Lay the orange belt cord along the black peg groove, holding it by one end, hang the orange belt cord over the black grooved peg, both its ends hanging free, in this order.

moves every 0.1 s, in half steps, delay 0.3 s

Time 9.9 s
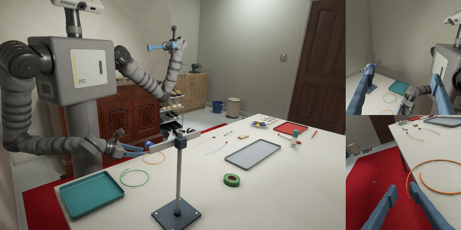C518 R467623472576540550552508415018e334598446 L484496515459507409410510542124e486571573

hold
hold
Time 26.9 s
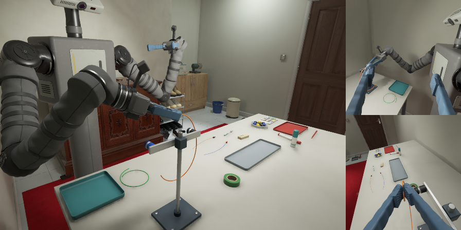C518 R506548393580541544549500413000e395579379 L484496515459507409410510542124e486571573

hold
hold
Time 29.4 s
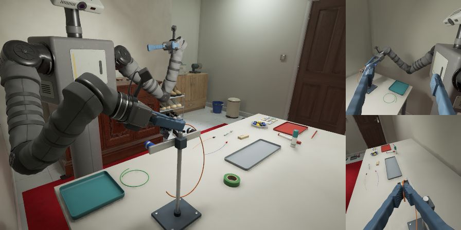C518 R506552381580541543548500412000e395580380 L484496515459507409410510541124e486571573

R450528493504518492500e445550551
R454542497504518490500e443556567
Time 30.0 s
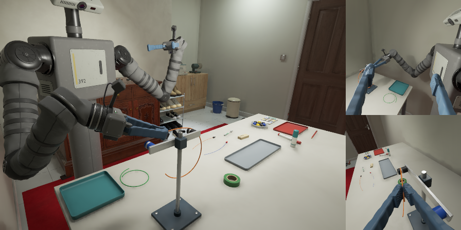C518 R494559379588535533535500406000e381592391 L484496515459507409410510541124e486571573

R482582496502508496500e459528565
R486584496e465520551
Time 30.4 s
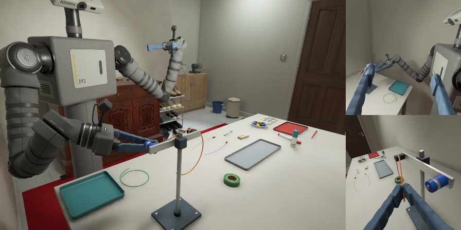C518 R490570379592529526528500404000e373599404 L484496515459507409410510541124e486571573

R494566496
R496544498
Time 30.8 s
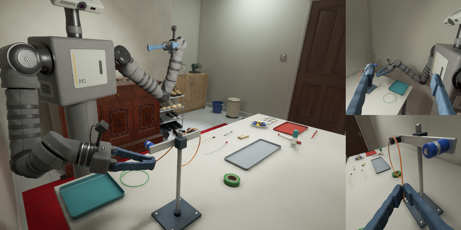C518 R488583378592529525527500404000e369601410 L484496515459507409410510541124e486571573

hold
hold
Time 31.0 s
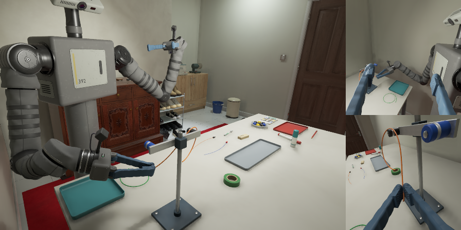C518 R488587378592529525527500404000e368601411 L484496515459507409410510541124e486571573

hold
hold
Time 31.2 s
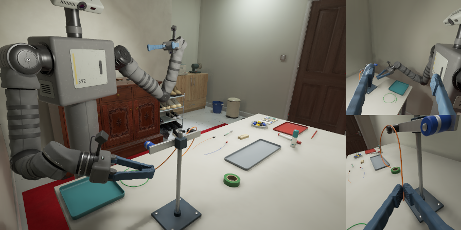C518 R488587378592529525526500404000e368601411 L484496515459507409410510542124e486571573

hold
hold
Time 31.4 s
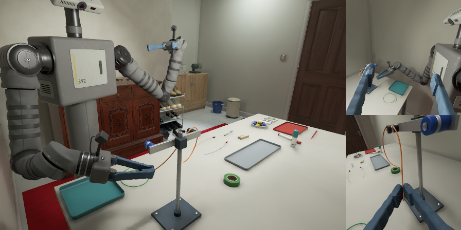C518 R488587378592529525526500404000e368601411 L484496515459507409410510542124e486571573

hold
hold
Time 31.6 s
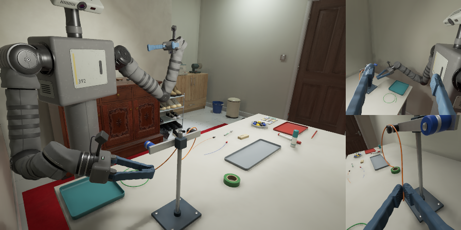C518 R488587378592529525526500404000e368601411 L484496515459507409410510542124e486571573

hold
R500500500500500500540
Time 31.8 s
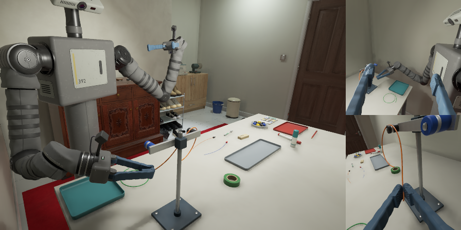C518 R488587378592529525526500404000e368601411 L484496515459507409410510542124e486571573

R500500500500500500540
R500500500500500500540
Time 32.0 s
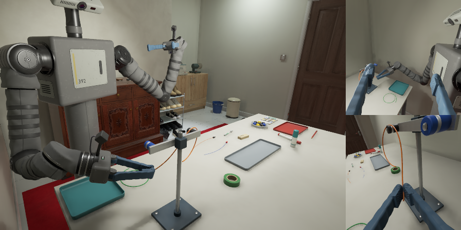C518 R488587378592529525526500404000e368601411 L484496515459507409410510542124e486571573

R500500500500500500540
R500500500500500500518
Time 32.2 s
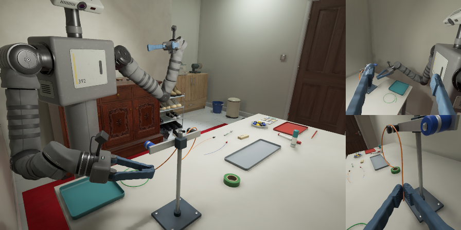C518 R488587378592529525526500404002e368601411 L484496515459507409410510542124e486571573

hold
hold
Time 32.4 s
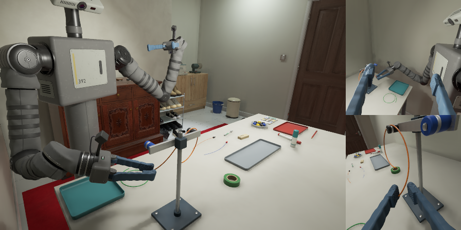C518 R488587378592529525526500404046e368601411 L484496515459507409410510542124e486571573

hold
R492500510
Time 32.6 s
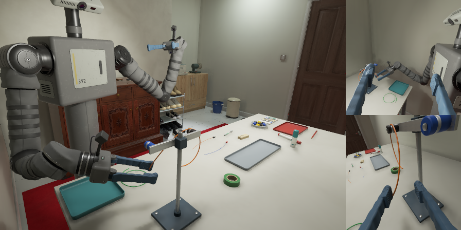C518 R488587378592529525526500404050e368601411 L484496515459507409410510542124e486571573

R478500526500498500500
R461500549e463508535
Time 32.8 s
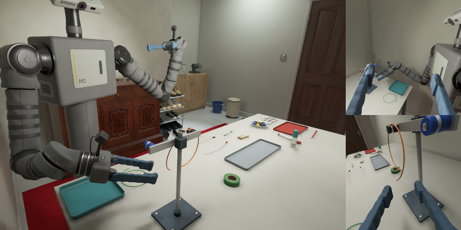C518 R488587378592529525526500404050e368601411 L484496515459507409410510542124e486571573

R445500565500496500500e447510547
R443500569500496500500e445508551
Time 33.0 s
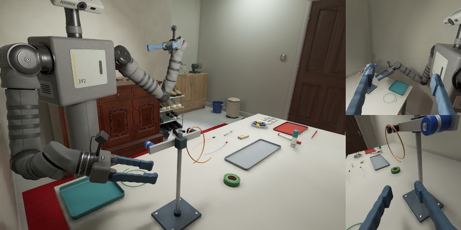C518 R487587378592529525526500404050e367601411 L484496515459507409410510542124e486571573

R449500561500494500500e449506543
R465500545
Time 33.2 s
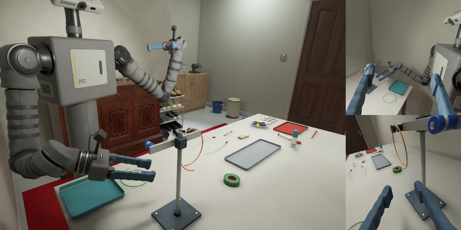C518 R484587382592529526527500404050e363602415 L484496515459507409410510542124e486571573

R478500524
hold
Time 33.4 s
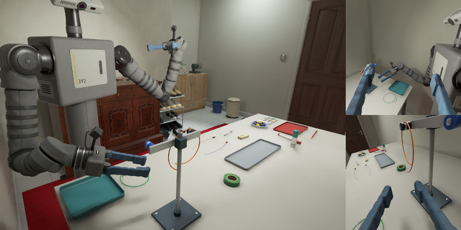C518 R479587388592529527528500404050e359603419 L484496515459507409410510542124e486571573

hold
hold
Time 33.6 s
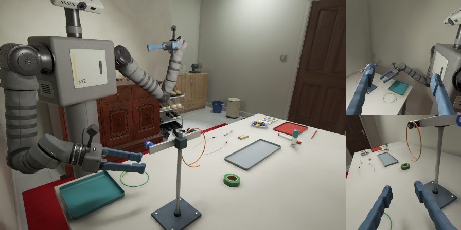C518 R476587391592529528529500404050e356603421 L484496515459507409410510542124e486571573

hold
hold
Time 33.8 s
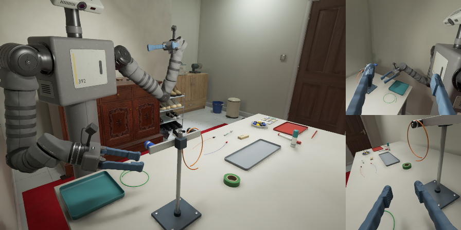C518 R475587392591529528530500404050e356603421 L484496515459507409410510542124e486571573

hold
hold
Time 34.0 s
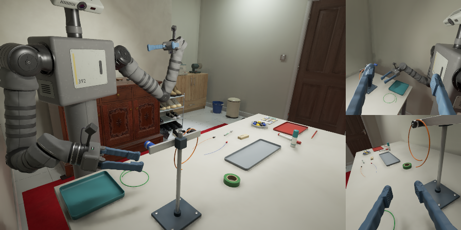C518 R475587392591529528530500405050e356603421 L484496515459507409410510542124e486571573

hold
hold
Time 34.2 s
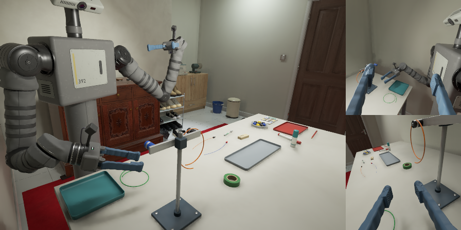C518 R475587392591529528530500405050e356603421 L484496515459507409410510542124e486571573

hold
hold
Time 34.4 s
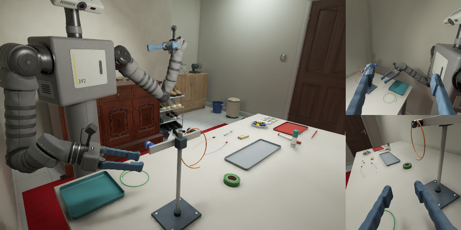C518 R475587392591529528530500405050e356603421 L484496515459507409410510542124e486571573

hold
hold
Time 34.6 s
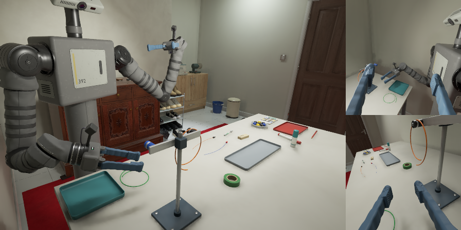C518 R475587392591529528530500405050e356603421 L484496515459507409410510542124e486571573

hold
hold
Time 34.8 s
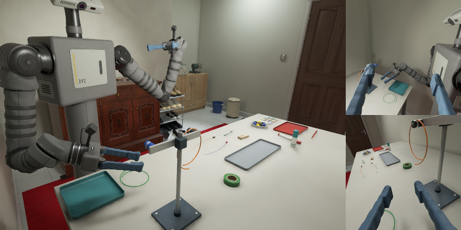C518 R475587392591529528530500405050e356603421 L484496515459507409410510542124e486571573

hold
hold
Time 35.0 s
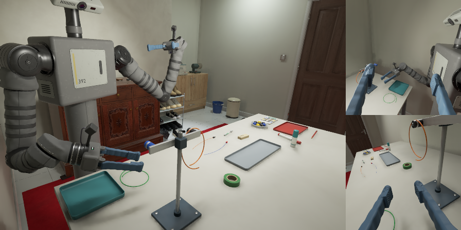C518 R475587392591529528530500405050e356603421 L484496515459507409410510542124e486571573

hold
hold
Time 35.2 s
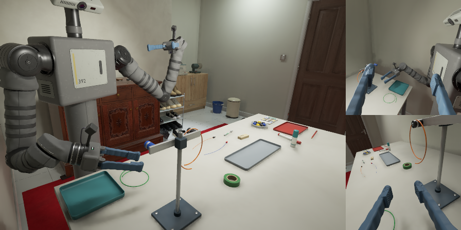C518 R475587392591529528530500405050e356603421 L484496515459507409410510542124e486571573

hold
hold
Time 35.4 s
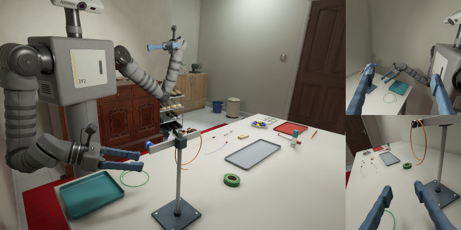C518 R475587392591529528530500405050e356603421 L484496515459507409410510542124e486571573

hold
hold
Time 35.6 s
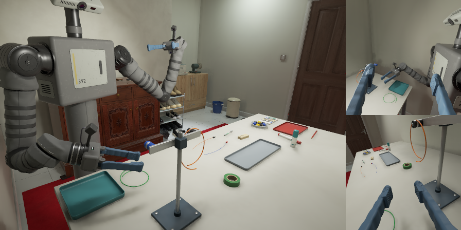C518 R475587392591529528530500405050e356603421 L484496515459507409410510542124e486571573

hold
hold
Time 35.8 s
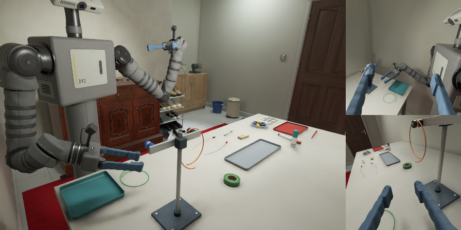C518 R475587392591529528530500405050e356603421 L484496515459507409410510542124e486571573

hold
hold
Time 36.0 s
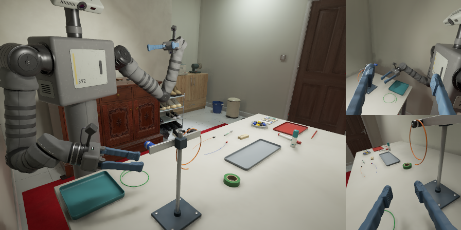C518 R475587392591529528530500405050e356603421 L484496515459507409410510542124e486571573

hold
hold
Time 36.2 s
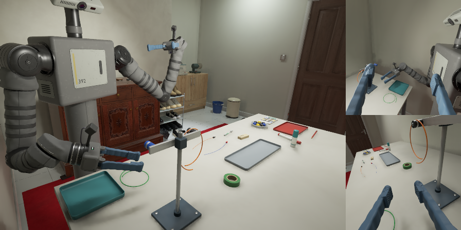C518 R475587392591529528530500405050e356603421 L484496515459507409410510542124e486571573

hold
hold
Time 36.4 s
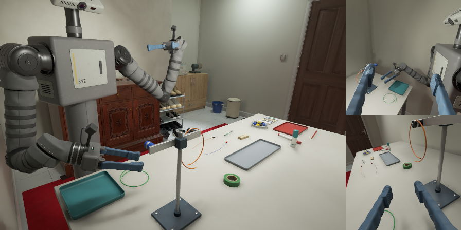C518 R475587392591529528530500405050e356603421 L484496515459507409410510542124e486571573

hold
hold
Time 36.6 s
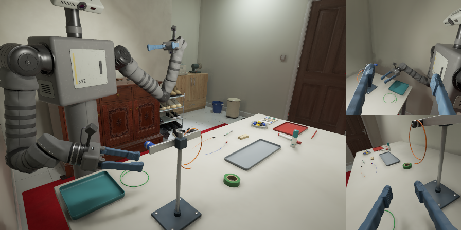C518 R475587392591529528530500405050e356603421 L484496515459507409410510542124e486571573

hold
hold
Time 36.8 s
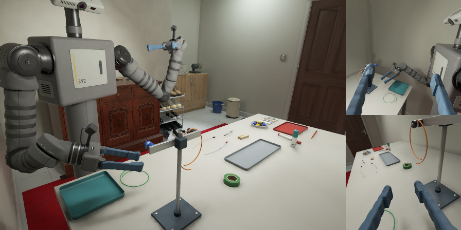C518 R475587392591529528530500405050e356603421 L484496515459507409410510542124e486571573

hold
hold
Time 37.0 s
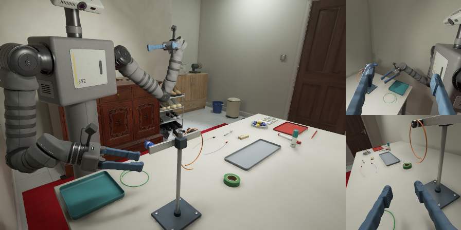C518 R475587392591529528530500405050e356603421 L484496515459507409410510542124e486571573

hold
hold
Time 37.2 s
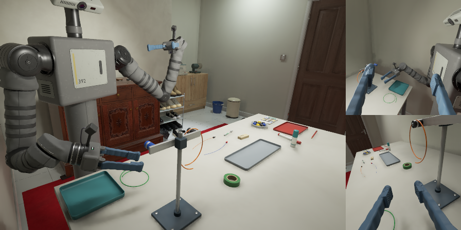C518 R475587392591529528530500405050e356603421 L484496515459507409410510542124e486571573

hold
hold
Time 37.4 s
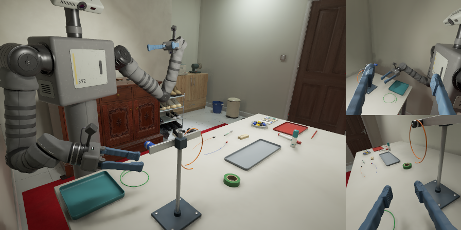C518 R475587392591529528530500405050e356603421 L484496515459507409410510542124e486571573

hold
hold
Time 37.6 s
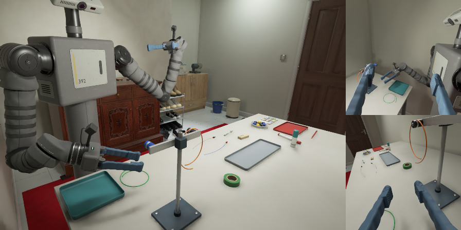C518 R475587392591529528530500405050e356603421 L484496515459507409410510542124e486571573

hold
